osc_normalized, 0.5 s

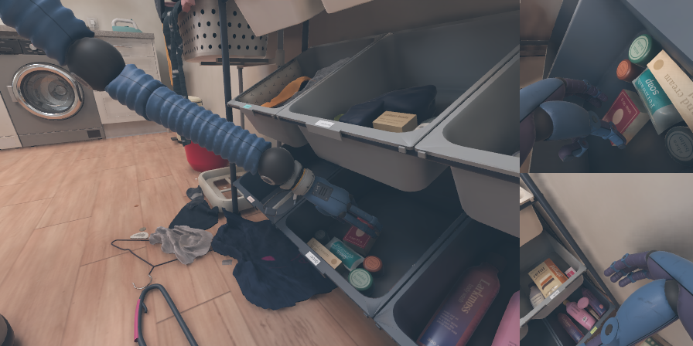R 871 -23 564, 17 91 -37, 97 -22 -10, 116, tips 15 -27 139, 23 111 142, 6 111 142, -11 111 137. L 890 589 193, 45 54 -71, -83 55 -10, 67, tips 15 -33 144, 24 -114 141, 6 -115 142, -9 -23 72. Camera 835 40 537, -28 88 -38, 96 29 -2

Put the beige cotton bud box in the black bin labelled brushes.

[0.000, 0.000, 0.001, 0.000, 0.000, 0.000, -1.00, 0.000, 0.000, 0.000, 0.000, 0.000, 0.000, 0.000, 0.000, 0.000, 0.000, 0.000, 0.000, -0.360, -0.363, 0.392, -0.001, -0.155, 0.108, -0.15, 0.000, 0.000, 0.000, 0.000, 0.000, 0.000, 0.000, 0.000, 0.000, 0.000, 0.000, 0.000]
